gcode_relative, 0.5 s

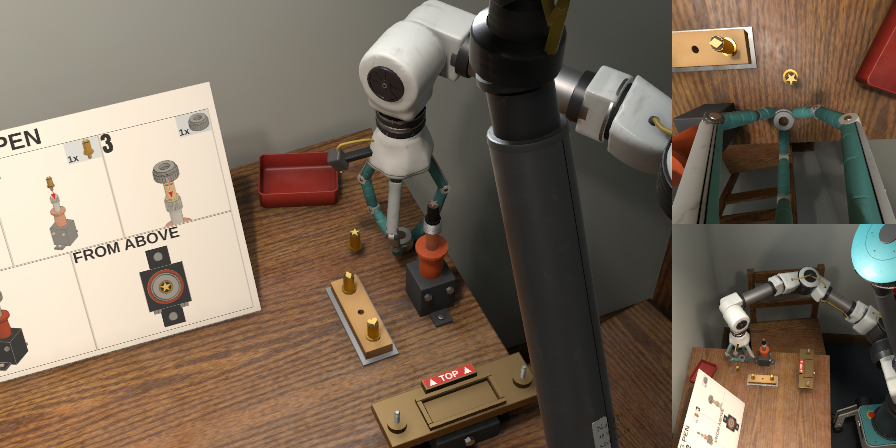R 742 -195 18, 0 0 -100, 74 -67 0, 29, tips 0 -21 199, 17 11 199, -18 10 200. Base. Camera -86 353 1134, 59 -32 -74, -51 -86 -4

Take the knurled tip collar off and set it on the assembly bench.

G91 G1 X0.0 Y-0.1 Z-1.4 A0.0 B0.0 C0.0 S13.2
M100 (thumb) 0.0 3.9 -0.9
M100 (index) -3.5 -2.4 -1.6
M100 (middle) 4.5 -2.4 -2.0
